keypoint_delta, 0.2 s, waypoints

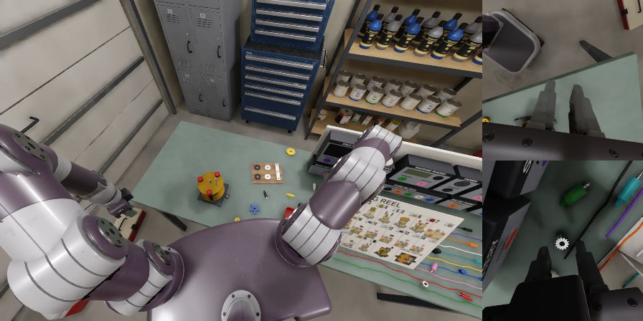R 467 856 404, 1 100 0, 41 0 -91, 35. L -411 669 211, -1 100 0, -67 -1 74, 22. Base. Camera 910, 0 84 54, 100 0 0

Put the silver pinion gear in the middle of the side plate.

R499522500501500502501501502 L500500500 B500500500
